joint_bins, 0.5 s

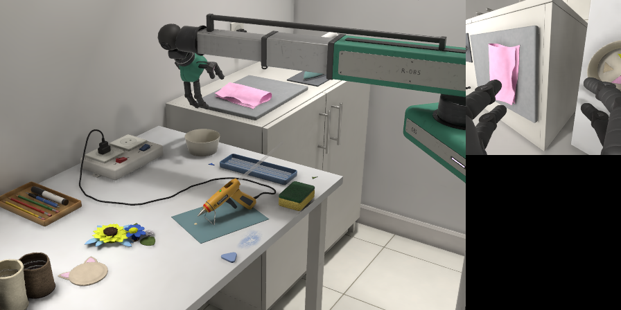R joints 42 162 180 -35 -99 -87, 539 -629 913, -50 -32 -81, 58 57 -58, 100, tips 18 -59 147, 18 58 147, -18 58 147, -18 -58 147. Torso joints 781. Camera 931 1190 1555, -22 -88 -42, -97 26 -2

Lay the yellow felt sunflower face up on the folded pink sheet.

105 122 122 156 124 127 204 128 128 128 128 128 128 128 128 128 128 128 128 128
